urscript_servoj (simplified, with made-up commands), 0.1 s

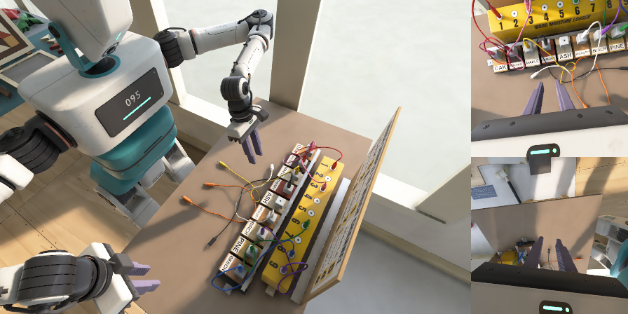R joints 98 76 -89 116 105 -85 -35, 400 -297 171, 7 25 -97, -97 26 0, 33. L joints 98 49 -97 127 77 -82 -102, 423 170 122, 28 -1 -96, -3 -100 1, 31. Torso joints 341. Base. Camera 655 -271 788, -35 49 -80, 84 53 -4
right: servoj([1.7165, 1.3293, -1.5480, 2.0201, 1.8250, -1.4862, -0.6039])
right: rq_move(189)
left: servoj([1.7056, 0.8541, -1.7011, 2.2207, 1.3434, -1.4237, -1.7809])
left: rq_move(193)
set_torso([0.341])
set_base([0.000, 0.000, 0.0000])

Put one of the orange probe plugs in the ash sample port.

right: servoj([1.7163, 1.3300, -1.5479, 2.0200, 1.8259, -1.4851, -0.6048])
left: servoj([1.6500, 0.7112, -1.6824, 2.1094, 1.5102, -1.4744, -1.6138])
